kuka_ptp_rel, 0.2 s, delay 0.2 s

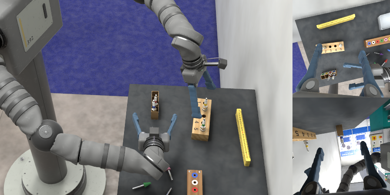R joints 66 23 -71 44 -74 110 -135, 587 -51 95, -37 88 -29, -92 -39 0, 124. L joints 95 3 -88 49 -131 100 -165, 735 17 193, 31 1 -95, 0 -100 -1, 124. Camera 999 -1016 1393, -28 60 -75, 91 42 0

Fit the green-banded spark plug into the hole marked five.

END
